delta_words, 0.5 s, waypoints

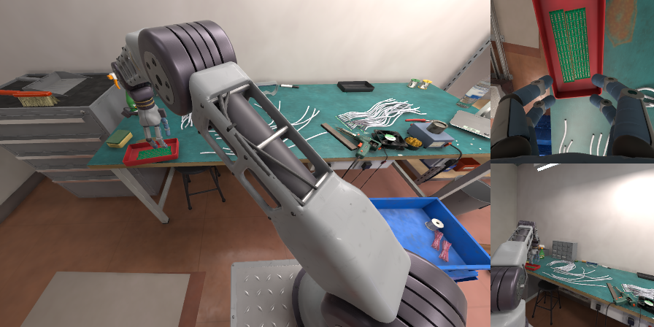R -346 440 524, -3 100 0, -14 0 99, 59, tips 18 -37 146, 18 38 147, -18 37 147, -18 -37 147. Base. Camera 1272, 0 75 66, 100 0 0

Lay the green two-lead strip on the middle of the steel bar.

R right 5 up 15 near 2 cw 2 tipleft 1 close 1t500500500i500499500m500500500r500499500 B500500500
